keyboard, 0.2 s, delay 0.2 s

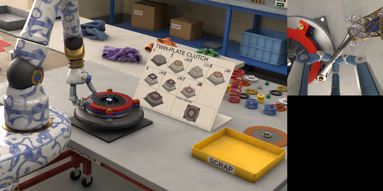R -204 710 1624, 13 98 -16, -99 12 -9, 7, tips 0 -19 134, 6 5 132, -6 5 132. Base. Camera 822, 2 37 93, 100 -6 0

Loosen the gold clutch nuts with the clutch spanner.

> a2 f1 w4 x7
